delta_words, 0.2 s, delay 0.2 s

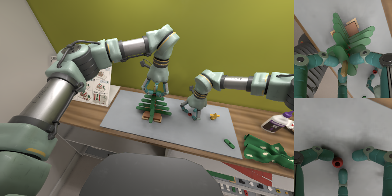R 252 557 407, 0 100 0, 91 0 -42, 37, tips 0 -27 133, 23 13 132, -23 13 133. L 35 393 406, -11 99 -5, 21 7 98, 21, tips 0 21 132, 13 -9 131, -15 -10 132. Base. Camera 570, 0 72 69, 100 0 0

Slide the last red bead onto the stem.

R down 1 open 1t500500500i500500500m500500500 L down 2 close 15t500493496i501505499m501505498 B500500500
